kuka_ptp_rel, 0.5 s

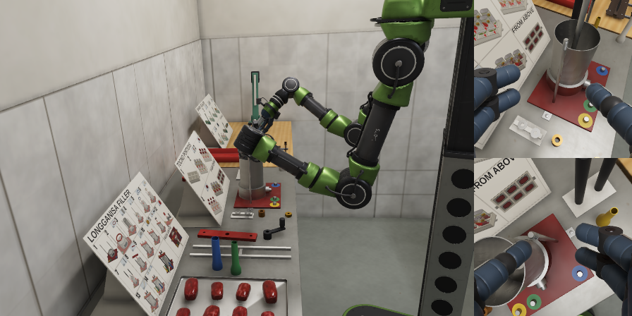R joints 5 18 107 43 -90 97, 658 -192 1065, 51 1 -86, -15 -98 -10, 37, tips 0 -27 145, 12 28 147, -12 27 147. L joints 9 7 112 75 -110 45, 557 95 1082, 58 -64 -51, -74 -67 0, 57, tips 0 38 146, 12 -36 147, -12 -36 146. Torso joints 687. Base. Camera -4 1304 1567, 43 -83 -36, -90 -44 -5

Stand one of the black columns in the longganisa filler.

R: PTP_REL {A1 1.37, A2 22.08, A3 -35.25, A4 -6.84, A5 4.50, A6 19.10}
R: GRIP(33.8)
R: SET_thumb({thumb_x 0.0, thumb_y 0.1, thumb_z 0.6})
R: SET_index({index_x 0.0, index_y -1.2, index_z -0.1})
L: PTP_REL {A1 2.28, A2 -1.50, A3 1.84, A4 0.51, A5 -0.80, A6 0.06}
L: GRIP(57.5)
